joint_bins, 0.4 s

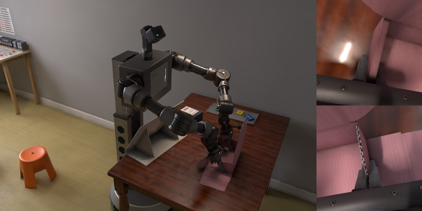R joints 80 14 -115 81 -48 -30 -30, 620 -113 18, 47 3 -88, 8 -100 0, 3. L joints 80 11 -112 78 -58 -25 -20, 604 115 19, 36 3 -93, 8 -100 0, 10. Torso joints 744. Base. Camera 921 -1432 1184, -42 76 -50, 87 49 1

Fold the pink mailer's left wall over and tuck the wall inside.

128 128 128 128 128 128 128 9 128 128 128 128 129 128 128 22 128 128 128 128
